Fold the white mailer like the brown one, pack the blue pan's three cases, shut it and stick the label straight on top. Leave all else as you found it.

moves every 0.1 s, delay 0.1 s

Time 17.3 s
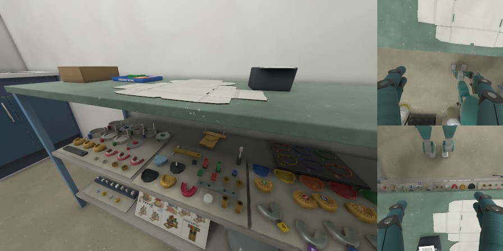C525 R524472291500600500406500535126t500425646i512574647m488574647e593427266 L439464331500600499594500465126t500575645i512426647m488426647e383431288 E520526

hold
R500497500e499502502 L500497500
R500490499e498503504 L500489499501500500500e499495501
R499481499501500500500e497498504 L499480499e499487500
R499474499502500499500e495491501 L499474498501500500500e500481499
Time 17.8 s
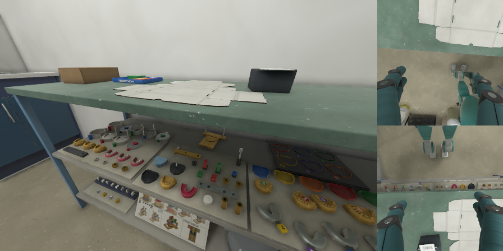C525 R524471290500600501406499535126t500425646i512574647m488574647e592431266 L438463330500600500594500465126t500575645i512426647m488426647e383433287 E520526

R500473498e495488499 L499472498e501481500
R500477499e496487497 L500476499e501481499
R500479500e496486495 L500480500501500500500e500481498
R500480499e496484493 L500479499e500480497
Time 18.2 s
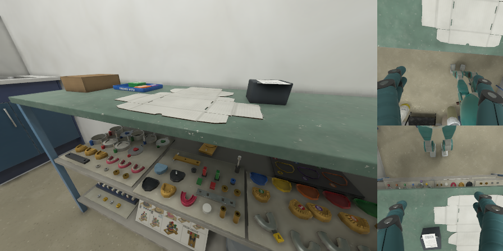C525 R523470288501600502406500535126t500425646i512574647m488574647e590436264 L438462328501600501593500465126t500575645i512426647m488426647e383434286 E520526

R499480499501500500500e496483491 L499481499e500479496
R500482500e495486490 L500482500e501481497
R500483501500500500500e494487488 L501483501499500500500e503483498
R501489502499500500500e493490486 L501489502e504486499
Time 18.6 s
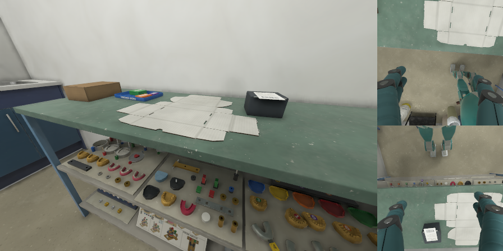C525 R523474287501600503406500535126t500425646i512574647m488574647e587441259 L437466327501600501594500465126t500575645i512426647m488426647e384439283 E520526

R501499503498500501500e495501491 L501499504498500501500e505496503
R501505503498500501500e498508499 L501505504e504504505
L501507503
L500499501500500500500
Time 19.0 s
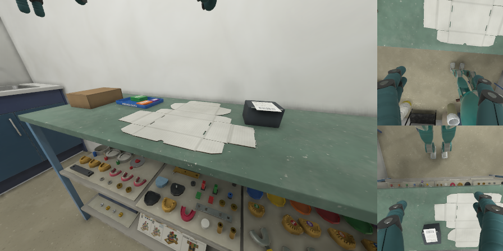C525 R523481288499600499406500535126t500425646i512574647m488574647e586449257 L438473328500600499593500464126t500575645i512426647m488426647e385444285 E520525

hold
hold
R498496524510502505500t500508500i500492500m500492500e506486492 L519513507499500496500t500492500i500509500m500509500e507500506
R495493551521503511500t500512500i500488500m500488500e510481488 L539527517497500492500t500488500i500512500m500512500e515505515
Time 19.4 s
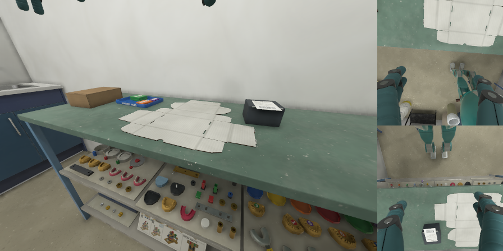C525 R522479292497600506407495536126t500427646i512572647m488572647e587446256 L440474329502600498593497465126t500574646i512428647m488428647e386444286 E520526

R496491562525503513500t500511500i500489500m500489500e510493492 L547532521497500490500t500489500i500511500m500511500
R497491561526503512500t500509499i500490499m500490499e508511499 L547533520497499490500t500491499i500511499m500511499
R500485559528502510500t500507500i500489500m500489500 L546532519497499490500t500493500i500511500m500511500
R504477556529500507500t500506500i500489500m500489500 L545531519497500490500t500494500i500511500m500511500
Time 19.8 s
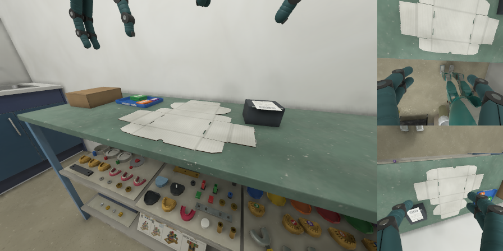C525 R521475318482589542411467532100t500440646i512557647m488557647e590447254 L461488337516598493592482466100t500560646i512443647m488443647e396450295 E520526

R509473556530499506500t500506500i500488500m500488500 L546532520497500490500t500494500i500512500m500512500
R511471555530499505500t500507500i500489500m500489500 L546532520498500490500t500493500i500512500m500512500
R514467550531498502500t500507500i500489500m500489500 L546532520498500490500t500493500i500512500m500512500
R517461545533498498500t500508500i500488500m500488500 L545532519497500490500t500492500i500512500m500512500
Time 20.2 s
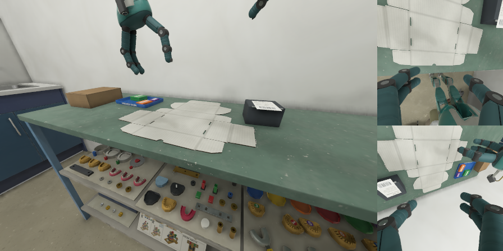C525 R525462342476562574413452513079t500448646i512544647m488544647e593451253 L481502346530595488589468467079t500553646i512457647m488457647e408459303 E520526

R519457541534497496500t500508500i500488500m500488500 L545532519497500490500t500491500i500512500m500512500
R520457537534496494500t500509500i500488500m500488500 L543530518498499491500t500491500i500512500m500512500
R520458528534495491500t500509500i500488500m500488500 L527518511499499494500t500491500i500512500m500512500
R518457520534495487500t500509500i500488500m500488500 L509506504t500491500i500512500m500512500
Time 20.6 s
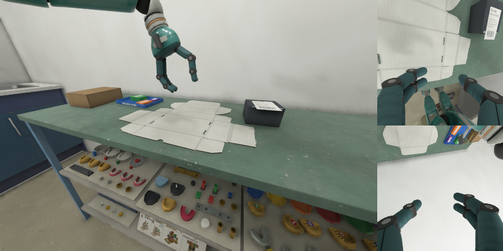C525 R533443358475523594409461485056t500457646i512531647m488531647e596456251 L498514352541590484584456469055t500542646i512470647m488470647e422468308 E520526

R515459512532494485500t500511500i500487500m500487500 Lt500488500i500512500m500512500
R512464507531494483500t500512500i500494500m500494500 Lt500488500i500505500m500505500
R510472502529494481500t500512500i500494500m500494500 Lt500488500i500505500m500505500
R507478498528493479500t500513500 L500500500t500487500
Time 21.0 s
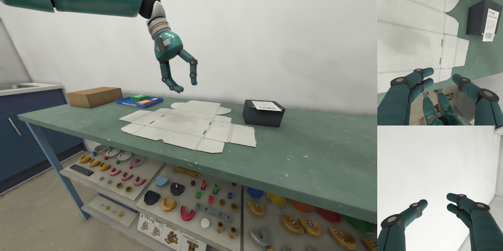C525 R539427362467487593406496466033t500470646i512520647m488520647e599460250 L498514352542590485584456469032t500529646i512480647m488480647e422468308 E520526

R503485493526492476500t500503499i500496499m500496499 Lt500497499i500504499m500504499
R500494490524493475500t500509497i500492497m500492497 Lt500492497i500508497m500508497
R498501488522492474500t500503499i500499499m500499499 Lt500498500i500501500m500501500
R497508487520492472500t500509498i500496499m500496499 Lt500491498i500504499m500504499
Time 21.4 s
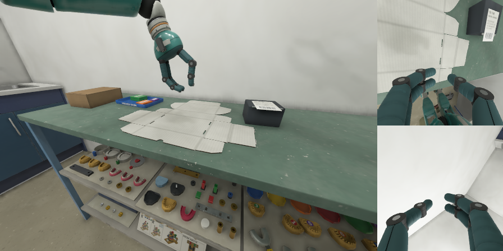C525 R539423358449470581418543463017t500480644i512514645m488514645e603463247 L498514352542590485584456469018t500521644i512486645m488486645e422468308 E520526

R498518486518491471500t500512497i500493498m500493498 Lt500487496i500507498m500507498
R498528485515491470500t500499501i500502501m500502501 Lt500500501i500498500m500498500
R500536486513491469500t500497502i500505502m500505502 Lt500504502i500495501m500495501
R502539485512490468500i500507502m500507502 Li500493502m500493502
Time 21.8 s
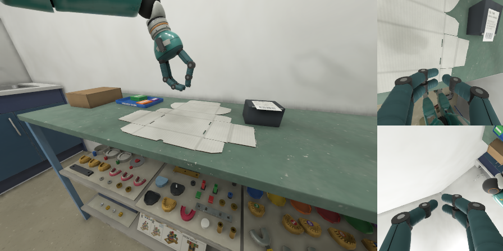C525 R537434351428481567450581469014t500483644i512514646m488514646e606462244 L498514352542590485584456469013t500516644i512486645m488486645e422468308 E520526

R507548486509490468500
R512553486505490468500
R516555486503490469500
R520555485502491470500
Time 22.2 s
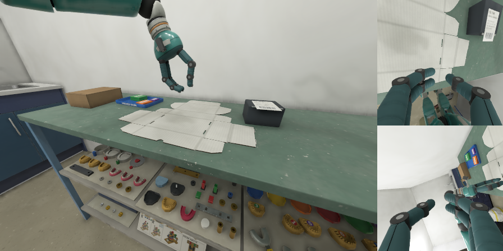C525 R542457345417512554498597475019t500482645i512518647m488518647e609459241 L498514352542590485584456469020t500519645i512482646m488482646e422468308 E520526

R524555485499491472500
R529551484497492473500
R531549484496492475500
R533548483495493476500
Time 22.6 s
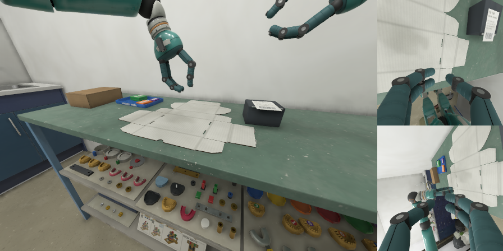C525 R554481338423546543539589475019t500481645i512518647m488518647e610456238 L498514352542590485584456469020t500519645i512482646m488482646e422468308 E520526

R535545482493493477500
R538541480492493477500
R541539477490494478500
R542536476490495480500
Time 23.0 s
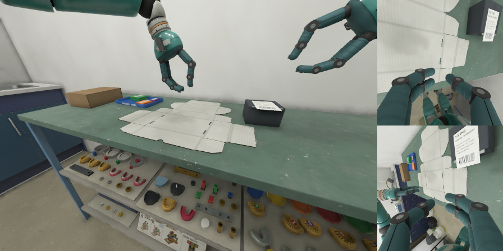C525 R571501328439574529568567471019t500481645i512518647m488518647e611454237 L498514352542590485584456469020t500519645i512482646m488482646e422468308 E520526

R540533478490495481500
R536530480491495483500e498494501
R523520487494497488500
R511509494497499494500 L500500500
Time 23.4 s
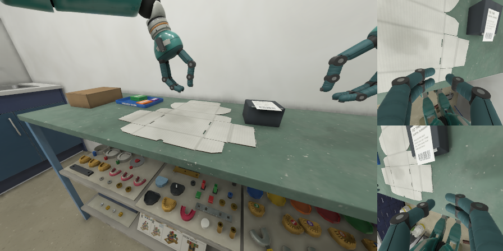C525 R586513320457589516583546469019t500481645i512518647m488518647e611452236 L498514352542590485584456469020t500519645i512482646m488482646e422468308 E520526

R503503498
R501501499
R500501500500499500500
hold
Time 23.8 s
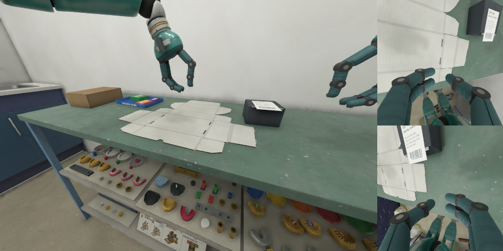C525 R587514319459590515584544469019t500481645i512518647m488518647e611452236 L498514352542590485584456469020t500519645i512482646m488482646e422468308 E520526

R499500500500500500500
hold
hold
hold
B500501500
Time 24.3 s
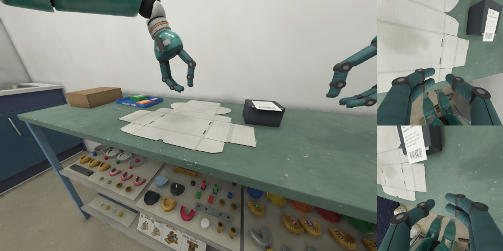C525 R587514319459590515584544469019t500481645i512518647m488518647e611452236 L498514352542590485584456469020t500519645i512482646m488482646e422468308 E520526

B502504500
B504509499
B507515499
B509519498
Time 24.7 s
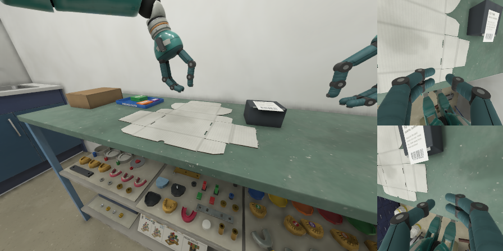C525 R587514319458590515584544469019t500481645i512518647m488518647e611452236 L498514352542590485584456469020t500519645i512482646m488482646e421468308 E520526

B510523498
B511527498
B513530498
B515533497
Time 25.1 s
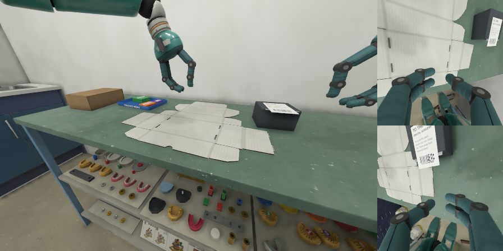C525 R587514319459590515584544469019t500481645i512518647m488518647e611452236 L498514352542590485584456469020t500519645i512482646m488482646e422468308 E520526

B516535497
B516537497
B516537497
B516537497
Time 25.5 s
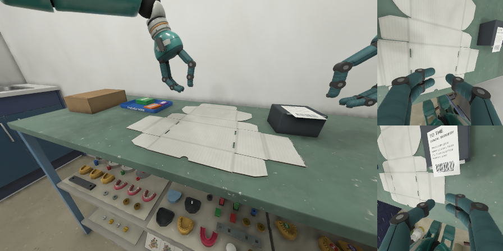C525 R587514319459590515584544469019t500481645i512518647m488518647e611452236 L498514352542590485584456469020t500519645i512482646m488482646e422468308 E520526

B517536497
B516535497
B515534497
B514532497
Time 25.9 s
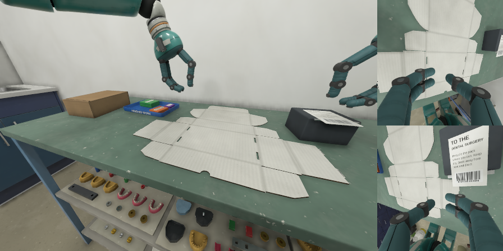C525 R587514319459590515584544469019t500481645i512518647m488518647e611452236 L498514352542590485584456469020t500519645i512482646m488482646e422468307 E520526

B513529497
B511526498
B510522499
B508517499
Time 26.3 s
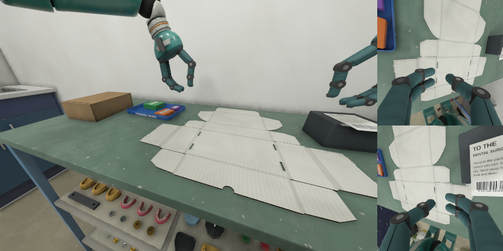C525 R587514319459590515584544469019t500481645i512518647m488518647e611452236 L498514352542590485584456469020t500519645i512482646m488482646e422468307 E520526

B506512499
B503508499
hold
hold
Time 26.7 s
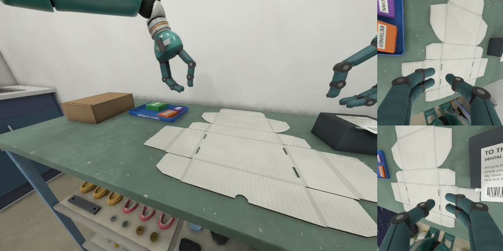C525 R587514319459590515584544469019t500481645i512518647m488518647e611452236 L498514352542590485584456469020t500519645i512482646m488482646e422468307 E520526

hold
hold
hold
hold
